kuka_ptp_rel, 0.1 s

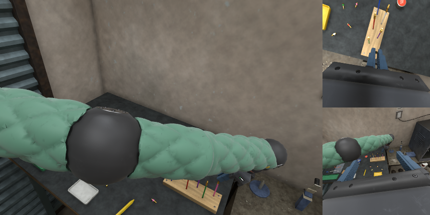R joints 46 47 -24 137 -108 63 12, 636 -121 560, 53 78 -34, 83 -55 5, 110. L joints 90 -22 122 48 44 85 -48, 953 254 146, -42 27 -87, 54 84 0, 7. Torso joints 819. Camera 648 -154 727, 12 83 -54, 99 -11 6

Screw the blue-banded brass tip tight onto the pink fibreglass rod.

L: PTP_REL {A1 -0.05, A2 0.08, A3 -0.02, A4 -0.24, A5 0.00, A6 0.08, A7 0.09}
L: GRIP(21.9)
